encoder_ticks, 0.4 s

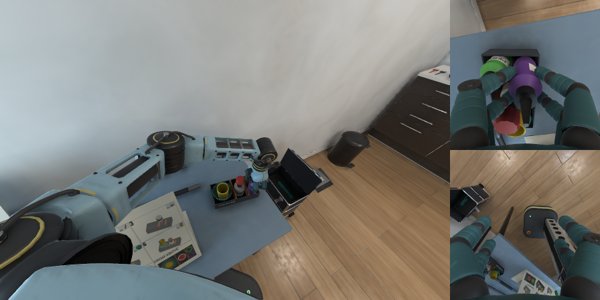R joints 70 133 -53 128 -66 98 -2, 220 -472 1194, 0 0 -100, -100 -6 0, 88, tips 19 -52 131, 19 52 131, -19 52 131, -19 -52 131. L joints 71 9 -94 71 -106 79 -83, 485 3 903, 0 2 -100, -83 -55 -1, 23, tips 19 20 130, 19 -19 130, -19 -19 130, -19 19 130. Torso joints 800. Base. Head 18 48. Camera 128 22 1498, 63 21 -74, 31 -95 0
2845,3559,1440,3507,1300,3159,2023,88,19,-52,131,19,52,131,-19,52,131,-19,-52,131,2855,2155,981,2856,837,2942,1109,23,19,20,130,19,-19,130,-19,-19,130,-19,19,130,800,0,0,2048,2252,2595

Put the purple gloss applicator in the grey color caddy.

2845,3559,1439,3507,1300,3159,2023,88,19,-52,131,19,51,131,-19,51,131,-19,-53,131,2821,2134,963,2802,819,2899,1090,8,18,11,127,20,-4,125,-18,-4,124,-18,4,124,800,0,0,2048,2251,2595
